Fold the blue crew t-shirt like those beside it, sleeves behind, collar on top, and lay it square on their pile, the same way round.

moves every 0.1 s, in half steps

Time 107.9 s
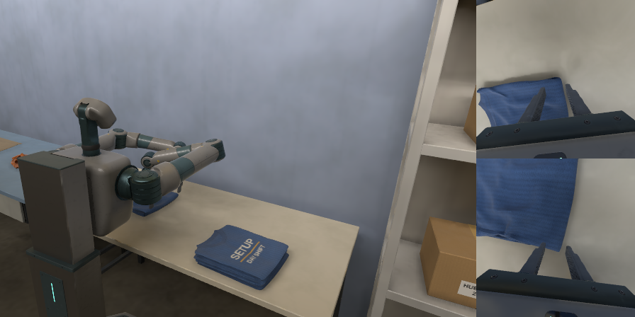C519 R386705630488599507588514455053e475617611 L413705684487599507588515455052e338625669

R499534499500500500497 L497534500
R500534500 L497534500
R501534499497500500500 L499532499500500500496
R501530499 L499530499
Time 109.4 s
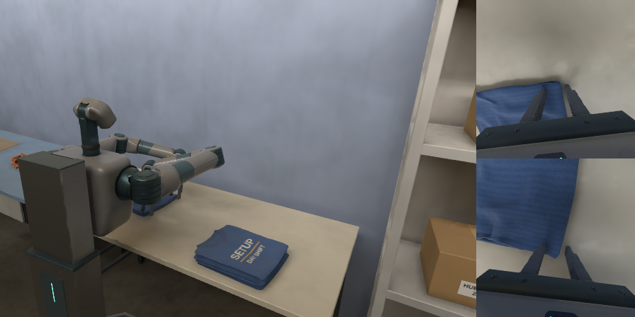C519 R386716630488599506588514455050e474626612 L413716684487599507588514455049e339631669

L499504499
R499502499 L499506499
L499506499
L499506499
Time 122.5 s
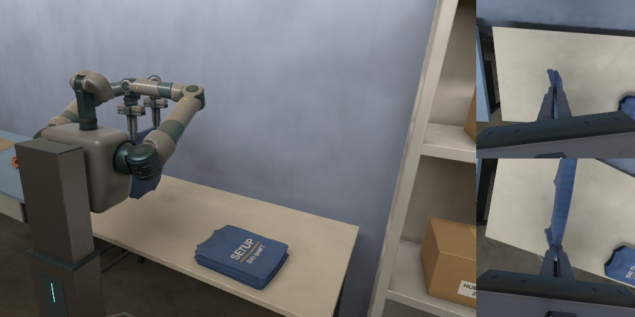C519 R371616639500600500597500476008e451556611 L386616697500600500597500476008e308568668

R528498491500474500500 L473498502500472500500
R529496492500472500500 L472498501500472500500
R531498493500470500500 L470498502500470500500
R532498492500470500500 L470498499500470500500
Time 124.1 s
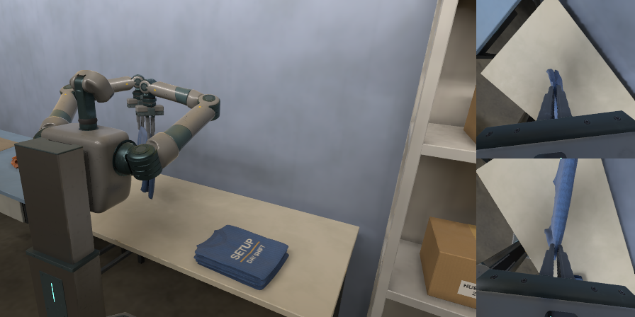C519 R393616642500600500588500548008e469565607 L364616694500600501588500547007e286567665

R536496520500458500500e518506492 L464496471500458500500
R535498522501456499500e513514498 L462498470500458500500
R529498527501456499500e507506498 L461498469500456500500
R523498530503456497500e501492496 L457498470501456499500
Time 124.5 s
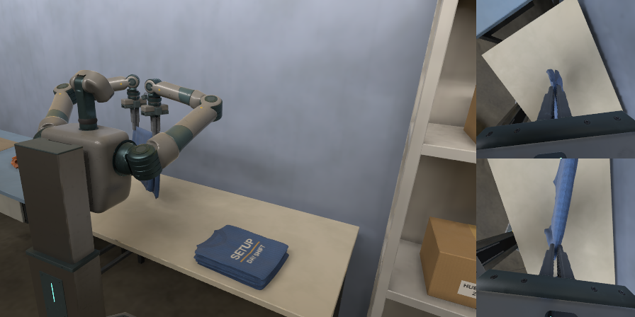C519 R398616646500600500574500567008e471565606 L358616690500600501575499567007e279567663

R518498533504456496500e496490499 L454496467503456497500
R511498535506456497500e490498505 L451496465504456496500
R504498540507456496500 L449496463505456494500
R498498542507456496500 L449498463507456496500
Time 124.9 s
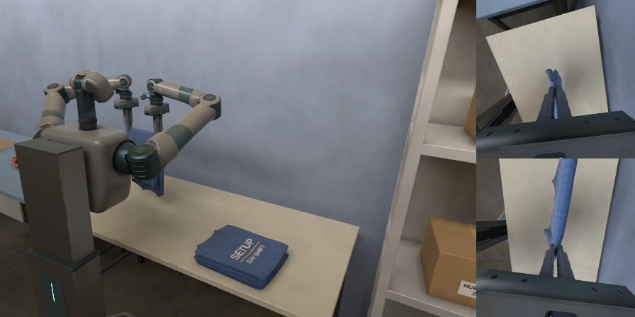C519 R400616653502600503553497585008e470564606 L349616685502600504553495584007e269566659

R493498545510456495500 L448498465507454496500
R487498548510456495500 L447498463508454497500
R482498549513456495500 L447498463510454495500
R476498549513456495500 L447498460511456497500e443500468
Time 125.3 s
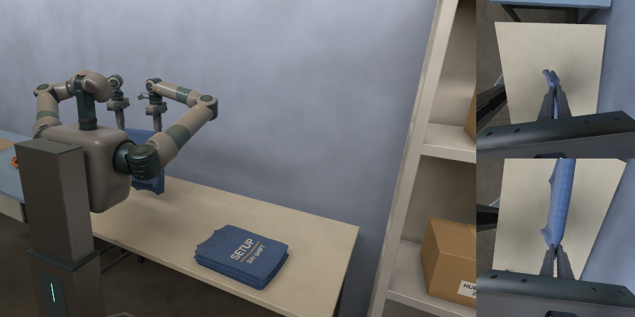C519 R398616661503600509531491595008e466566609 L341616679503599510530490595007e259567654

R472498550514456497500 L448498462511456497500
R468498552514456497500 L448496462513456498500
R465498552516456498500 L451496462513456498500
R460498553516456498500 L452498463514456500500
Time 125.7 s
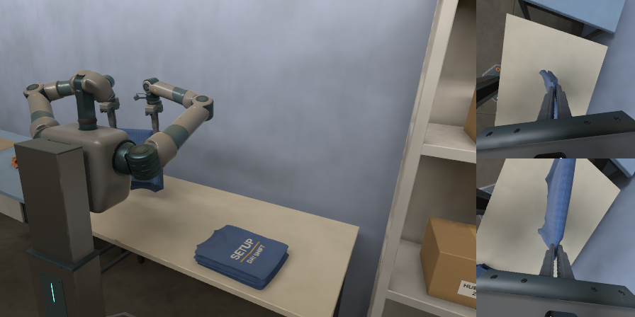C519 R392616670501599516507484598008e461567612 L332616674501598518507482598007e251567649

R456498552516456501500 L455498463514458500500
R455498551516458501500 L458498463513458501500
R452498551514458502500 L462498464513458501500
R450498549514458502500 L465498464511458503500
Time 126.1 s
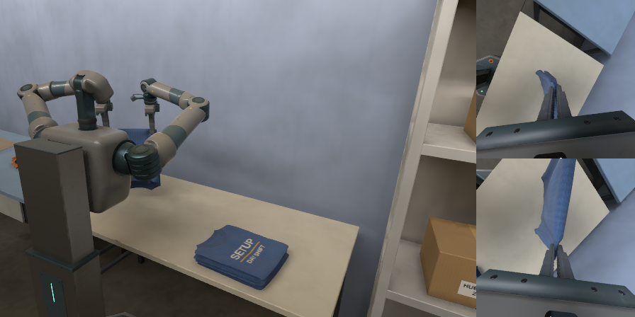C519 R385616677497597523486477596008e456569615 L326616669497597524487476596007e246567645

R452498548514460502500 L468498467513458504500e494484489
R449498545516460504500 L471498467511460505500
R450498544514462505500 L475498468511462505500
R449498542511462505500 L478496468510462504500
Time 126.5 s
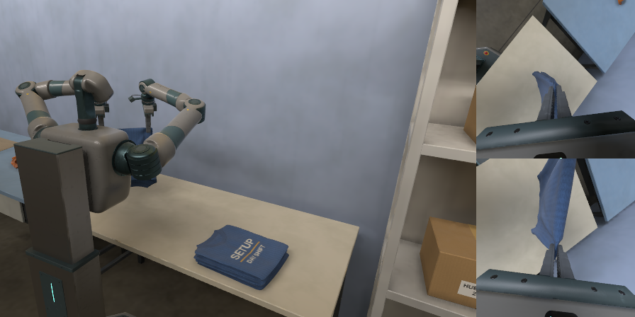C519 R376617686488595528464469588008e451572617 L321617664488595529464468588007e245564644

R450498541511462505500 L482498469510462504500
R452498540511464505500 L486496471509464505500e518466498
R453498535510464507500 L491498472507464507500e524454495
R456498532509466505500 L494496472506466505500e527452492
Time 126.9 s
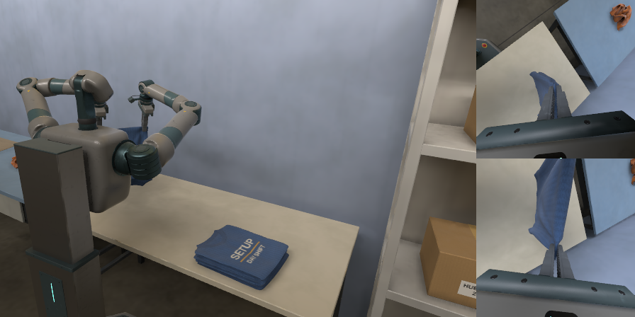C519 R368617693480593530448464577008e446575620 L318617660479593531448463577007e248560643

R456496530509466505500 L496498472506466505500e527452492
R457496528507468504500 L498498476506468505500e529450492
R460496525506470505500 L499498477504468504500e532454495
R461498524504472504500 L504496479504470504500
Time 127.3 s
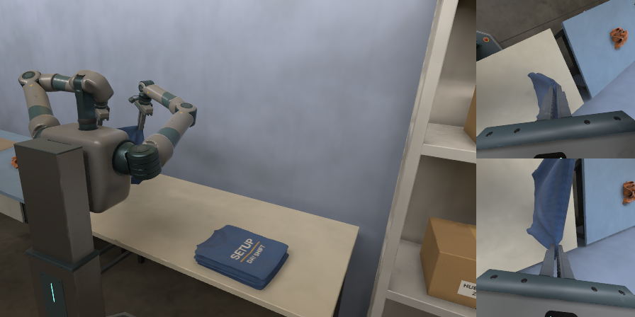C519 R361617698472592528436460566007e440578622 L318617656471591529437459566007e252551642

R465498519504472504500 L508498480503472503500
R467498518504472504500 L509498481503474503500
R471498516504474504500 L511498483503474503500
R472498515503476503500 L511496483503474503500
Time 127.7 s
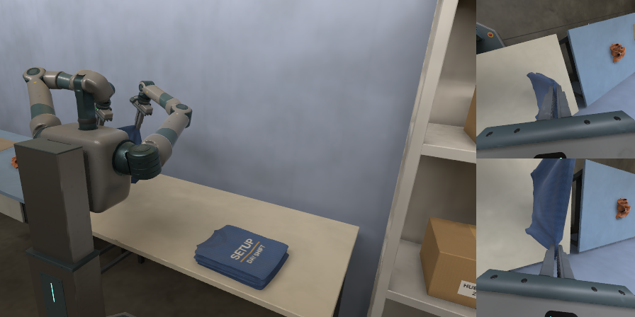C519 R356617701466591525428458555007e434580623 L319617654466590526428457555007e258547642

R475498512504478501500 L514496483503476503500
R476496511504478501500 L515498484501478501500
R479496508503480503500 L514498485501480501500
R480498506501482501500 L515498487500482500500
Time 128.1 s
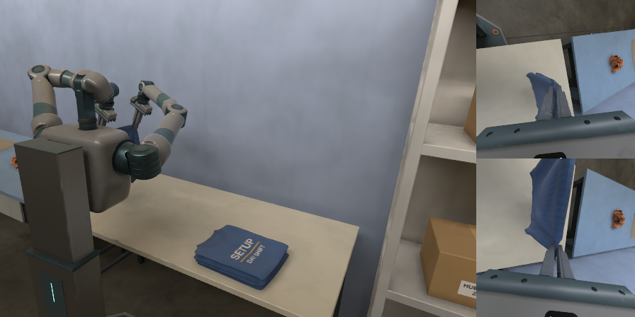C519 R352617704462590522422456545007e428580624 L321617652462590522423456545007e263544644

R485498505501484501500 L514498488500482500500
R486498503500484500500 L514498488500484500500
hold
R496496499
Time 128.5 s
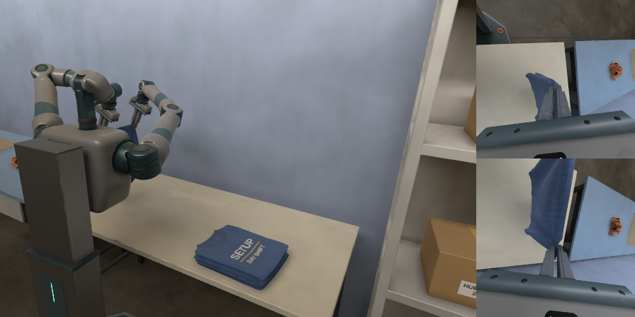C519 R349617705461590519419456540007e422580624 L323617651460590519419456540007e266542644

hold
hold
hold
hold
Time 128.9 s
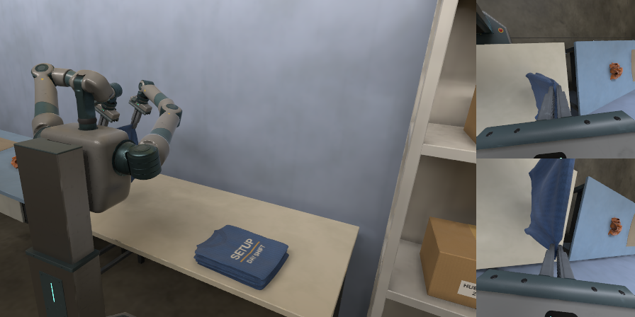C519 R349617705461590518419457539007e422580624 L323617651460590519419456539007e267542644

R501498496
hold
hold
hold
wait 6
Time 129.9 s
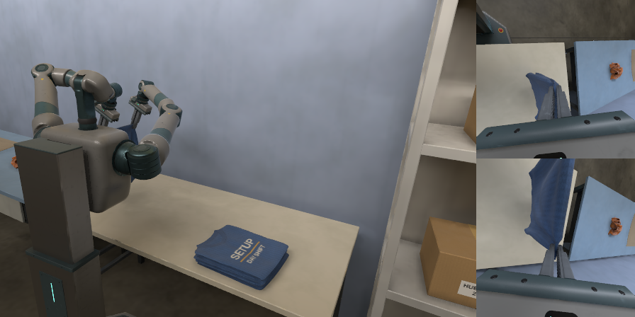C519 R349617705461590518419457539007e422580624 L323617651460590519419456539007e267542644

B499498500
B498494500
B496487500
B493479499
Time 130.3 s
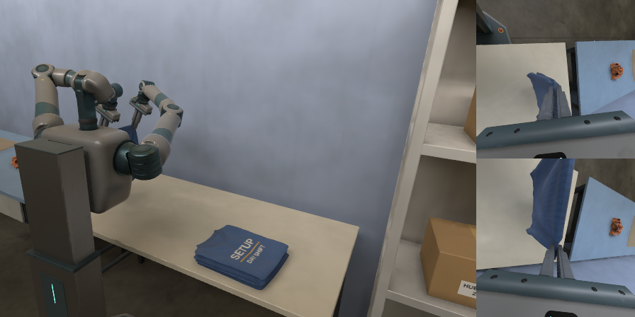C519 R351617703461590518419457539007e424580623 L325617649461590519419456539007e269542643

B491472499
B489465500
B487459500
B484453499
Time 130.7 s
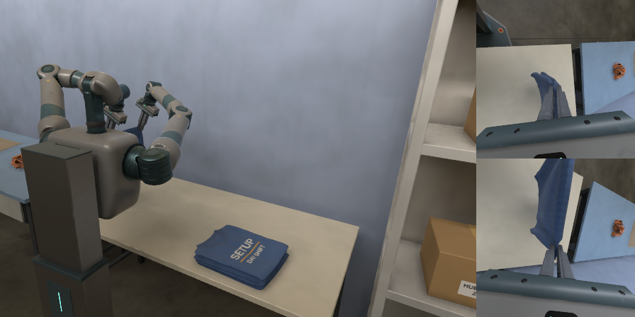C519 R364617692461590518419457540007e435580613 L338617638460590519419456539007e280542633

B483449499
B481444500
L504496496 B480439500
B478435499
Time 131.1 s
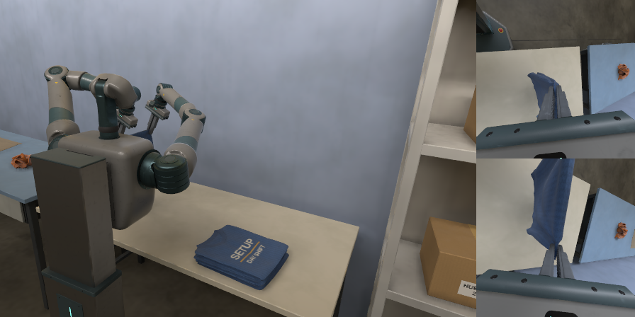C519 R383617676461590518419457540007e453580597 L356617622460590519419456539007e298542617

B478432499
B477430499
B477428499
B476428499
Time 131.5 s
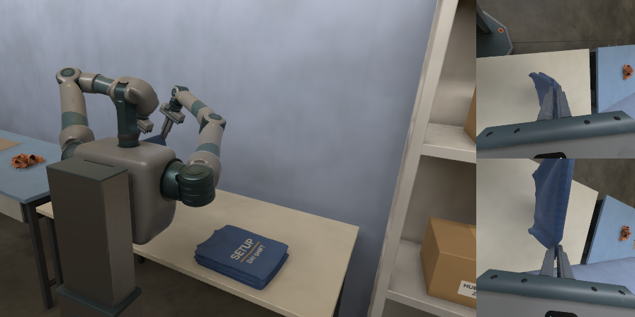C519 R407617655461590519419457540007e476580577 L380616601460590519419456540007e321542598

B476428499
B476429499
B477430499
B478432499
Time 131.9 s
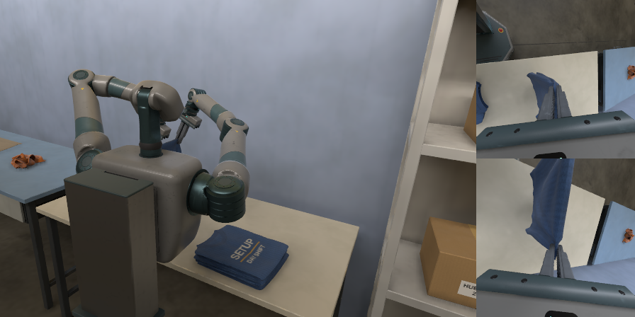C519 R430617634461590519419457540007e499580556 L404616581460590519420456540007e344542577

B479435499
B480439500
B481443500
B482448499
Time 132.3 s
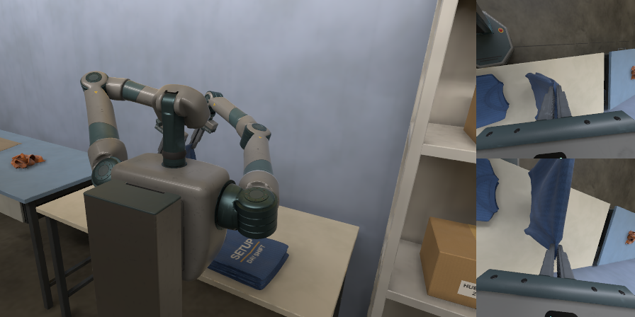C519 R450617617461590519419456540007e519580538 L423616563460590519420456540007e365542560

B484453499
B487459500
B489465500
B491472499
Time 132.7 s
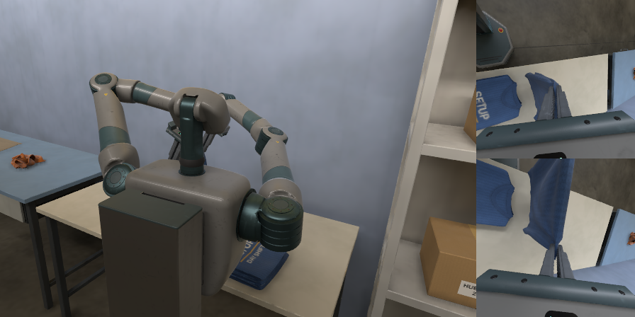C519 R463617606461590519420456540007e533580526 L437616552460590519420456540007e378542547

B493479499
B495487500
B498494500
hold
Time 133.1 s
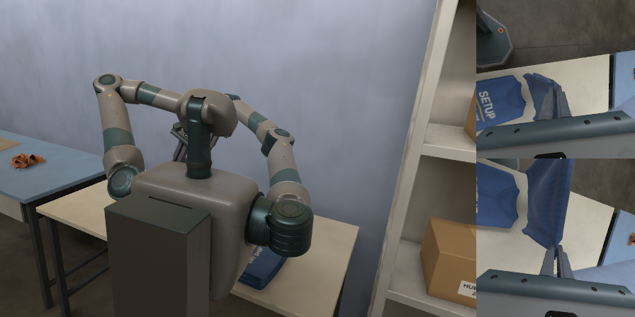C519 R467617602461590519420456540007e538580521 L441616548460590519420456540007e384542543

hold
hold
hold
hold
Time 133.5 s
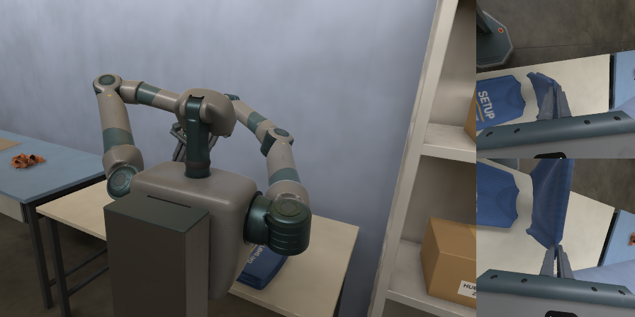C519 R467617603461590519419457540007e538580521 L440617549461590519420456540007e384542543

hold
L500498497
hold
hold
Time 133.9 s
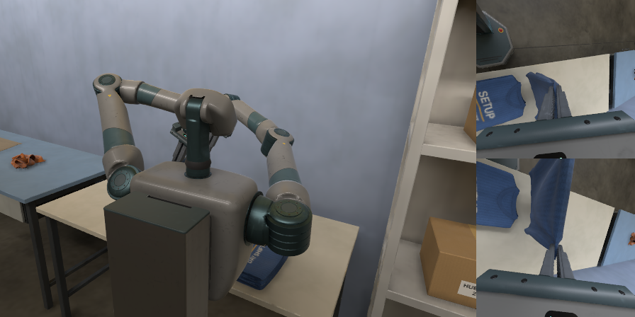C519 R467617603461590519419457540007e538580521 L440617549461590519420456540007e384542543

R501498496
hold
hold
hold
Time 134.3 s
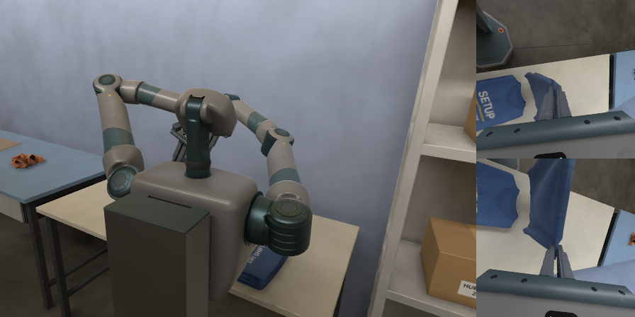C519 R467617602461590519419457540007e538580521 L440617549461590519420456540007e384542543

hold
hold
hold
hold
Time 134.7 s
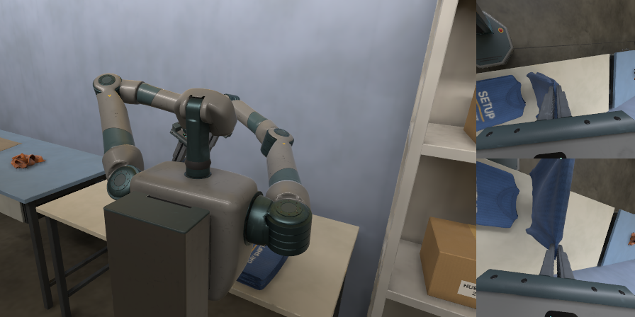C519 R467617603461590519419457540007e538580521 L440617549461590519420456540007e384542543

hold
hold
hold
hold
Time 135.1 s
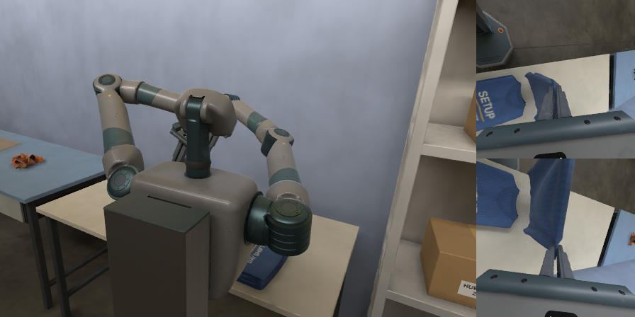C519 R467617602461590519419457540007e538580521 L440617549461590519420456540007e384542543

hold
hold
hold
hold
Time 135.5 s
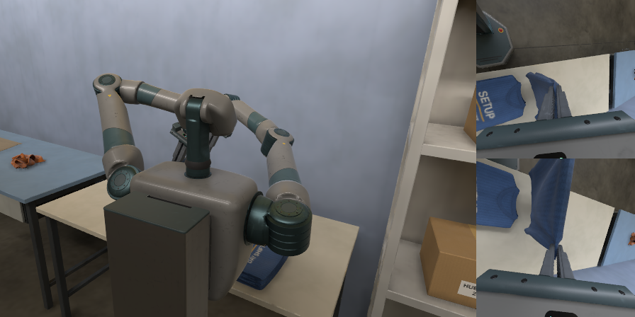C519 R467617602461590519419457540007e538580521 L440617549461590519420456540007e384542543

hold
hold
R503506494 L498508496
R504516493501502501500 L498520496500502500500
R504528493 L498530496
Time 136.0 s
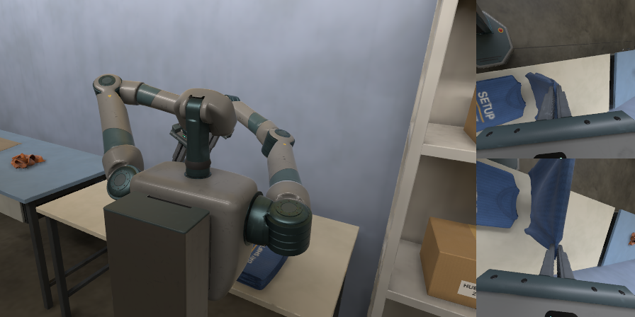C519 R467618602461590519420456541007e539581521 L440618549461590519420456541007e384543543

R504536493 L501536496
R504540493 L503540494
R505544491 L504544493
R507546493 L507548493
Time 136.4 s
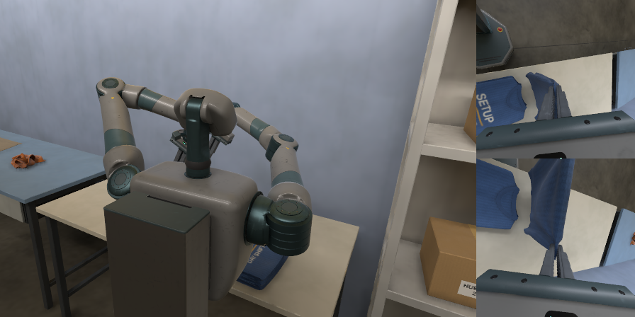C519 R467624602461590520420456541007e543586522 L440624549461590520420456541007e385546546

R508550491 L508550491
R514552488 L512552490e528518523
R519554485 L518554487e535516524
R529554481 L526556481
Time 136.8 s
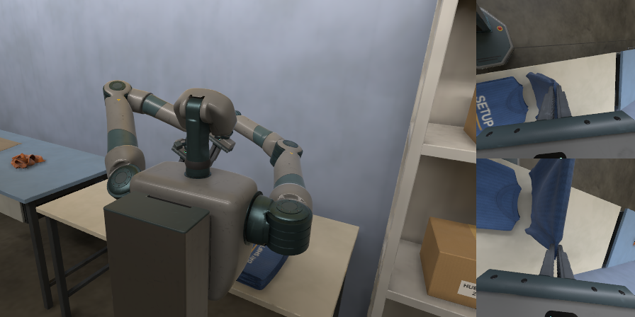C519 R469633601461590520420456541007e548591522 L441633548461590520420456541007e389548550

R537554475 L537554475
R546548472 L546548472
R551540469 L551540469
R556528467 L556528467
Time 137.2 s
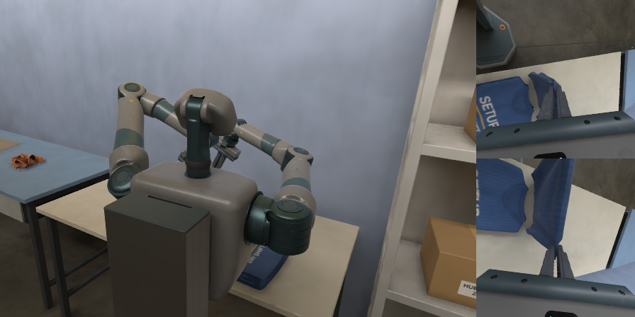C519 R477642597461590520420456541007e558597521 L449642544460590520420456541007e400550555

R557518466500500500500 L557520466
R558512464 L560512463e585492509
R560508463 L560510463
R558508464 L558508464
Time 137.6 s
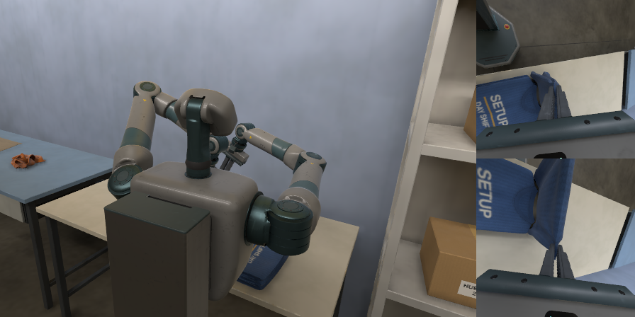C519 R486645592461590520420456541007e569600518 L458645538460590520420456541007e414549557

R556508467 L556508467
R550508470 L550508470
R546508472 L546508472
R543506475 L543506475
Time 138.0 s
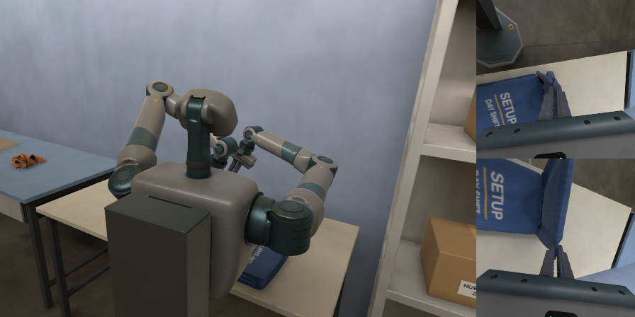C519 R494646588461590520420456541007e578602514 L466646534461590520420456541007e425548557

R539504476 L539506476
R533504479 L533504479
R528504482 L526504484
R518502487 L518502487
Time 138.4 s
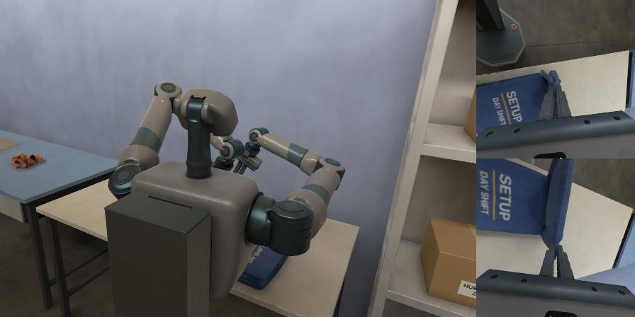C519 R499647585461590520420456541007e584603512 L472647532461590520420456541007e433549557

hold
hold
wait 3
L500498497
R499498499 L499498499
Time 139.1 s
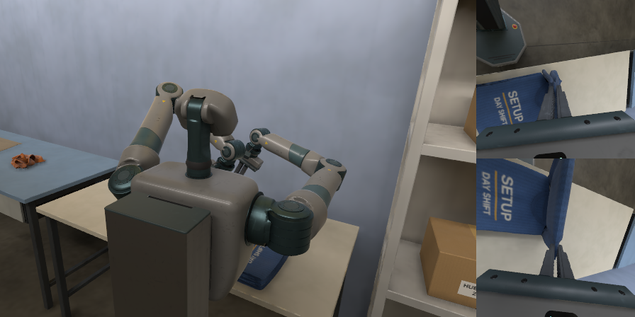C519 R500648584461590520420456541007e585603511 L472647531461590520420456541007e434549557

hold
hold
hold
hold
R507502496 L505506494
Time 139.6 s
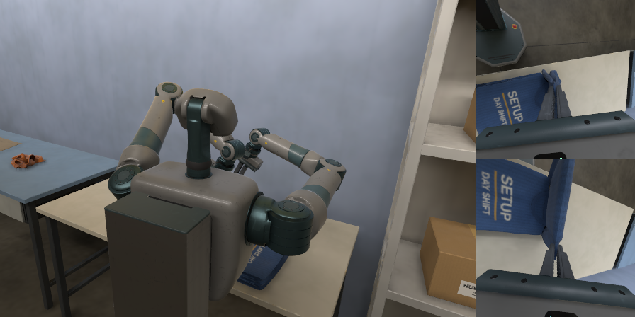C519 R500648585461590520420456541007e585603511 L472648531461590520420456541007e434549557

R513510493 L513512493501500501500
R521516490 L521518487
R528520485 L528522485e548510499
R532524481501500501500 L533524479
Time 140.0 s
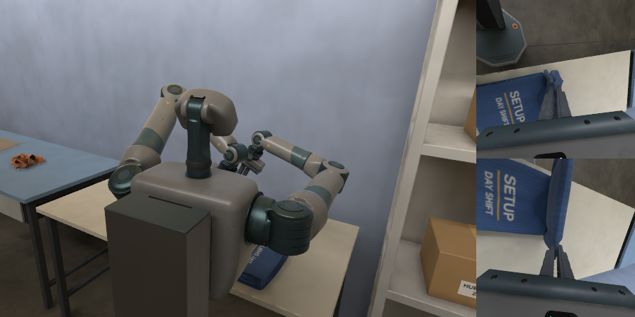C519 R503650583461590520420456541007e587605510 L475651530460590520420455541007e439550557

R536526476 L538528478501500501500
R540530475 L539530476
R543534475501500501500 L543534475501500501500
R546538475 L545538473501500501500
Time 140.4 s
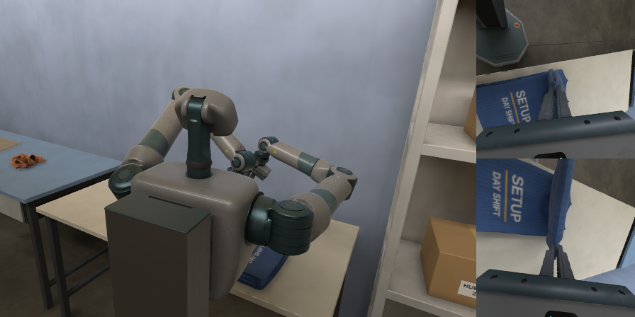C519 R509656580460589521421455541007e593609506 L482656527459589521421454541007e449553556

R547540473502498504500 L546542472503500503500
R549544472 L549544472
R551546469502500504500 L550546470503500503500
R551550469 L551550469
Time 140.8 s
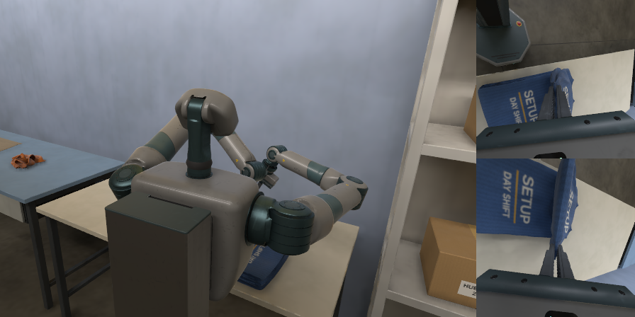C519 R517663576458588521422453540007e601614500 L490663522458588522422452541007e463558555

R550552467502500504500 L551552469503500503500
R550554470 L551554469
R550556470502500504500 L550556470503500503500
R550556470503500506500 L550556470503500503500
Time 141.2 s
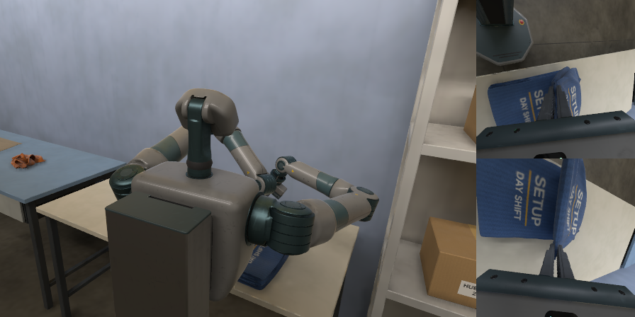C519 R526672571456587522423451540007e608621492 L498672518456587523423450540007e476566552

R550556470 L550556470502500504500
R549554472503500506500 L549554472502500504500
R549552472 L547554470502500504500
R546552472503500506500 L545552473504500504500
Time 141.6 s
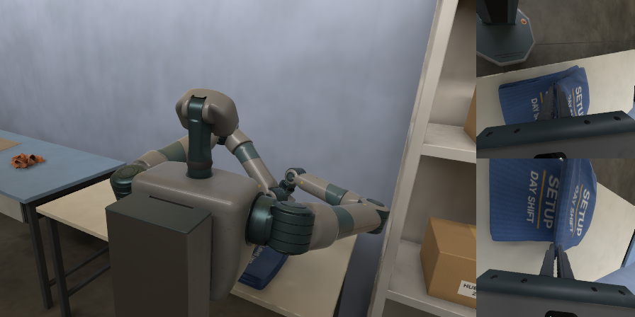C519 R534681567454585523424448539007e615627484 L507681514453585523425448539007e487575547

R543550472 L543550472e554564474
R540548475504500504500 L540548475504500504500e545576482
R539544476504500504500 L539546476e538576483
R536540479503498506500 L536542479503500503500e532582486
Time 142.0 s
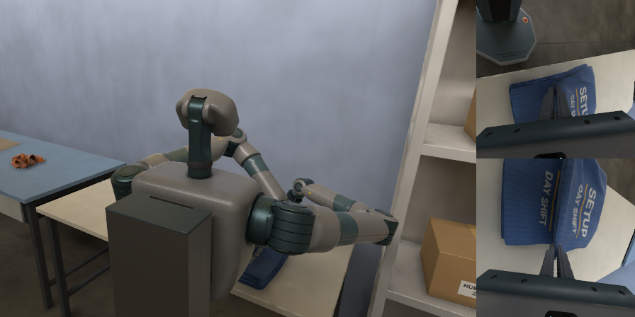C519 R541689563451584525426445538007e619633475 L514689510451583525426445538007e496585544

R536538479 L535538481503500503500e527578487
R532532481502500504500 L531534479503500506500e526570484
R528532482502500504500 L528530482
R525524485503500506500 L525524485504500504500
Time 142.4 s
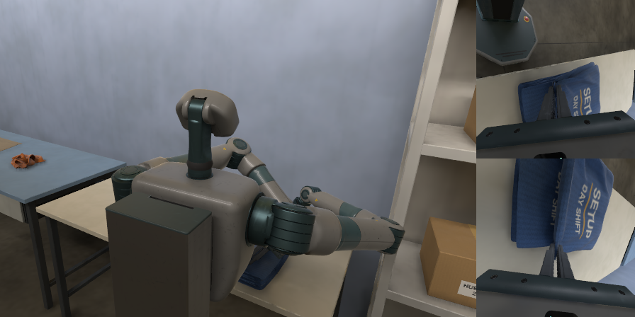C519 R546695560449582526427443538007e622636469 L519695507448582526428442538007e500596541

R521522487 L521522487503500503500
R514514491503500503500
L505506494
R500500497
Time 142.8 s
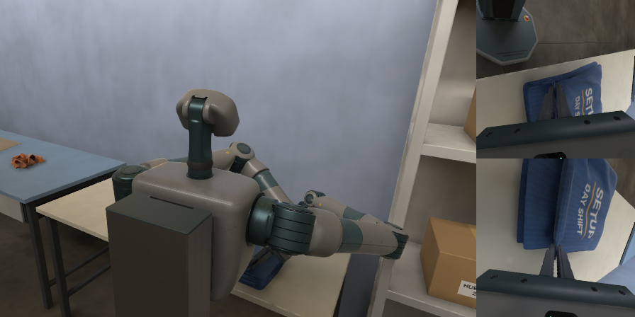C519 R549697559448581527428441537007e623638466 L521697506447581527428441537007e504600538

hold
hold
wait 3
R496498502 L496500502
hold
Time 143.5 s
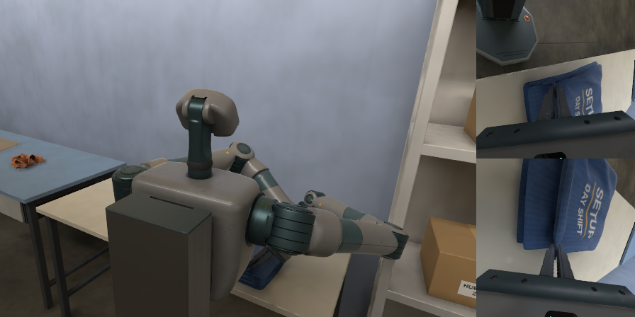C519 R549697559448581527428441537007e623638466 L521697506448581527428441537007e504600538

hold
L496498499
hold
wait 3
R498500496 L501500499501498501500
